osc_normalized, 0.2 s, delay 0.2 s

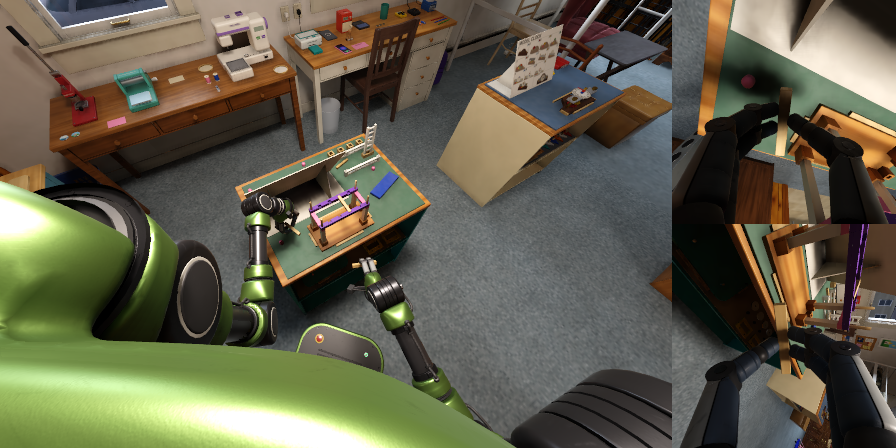R 392 5 139, 73 37 -57, 51 26 82, 7, tips 0 -13 145, 12 12 146, -12 11 146. L 479 333 101, 0 -7 -100, 92 -39 3, 8, tips 0 12 144, 12 -13 146, -12 -13 146. Base. Camera 96 20 934, 47 15 -87, 30 -96 0

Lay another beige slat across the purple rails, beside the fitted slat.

[0.000, 0.000, 0.000, 0.000, 0.000, 0.000, 1.00, 0.000, 0.000, 0.000, 0.000, 0.000, 0.000, 0.000, 0.000, 0.000, 0.022, -0.129, 0.243, -0.029, -0.067, -0.025, 1.00, 0.000, 0.000, 0.000, 0.000, 0.000, 0.000, 0.000, 0.000, 0.000, 0.000, 0.000, 0.000]
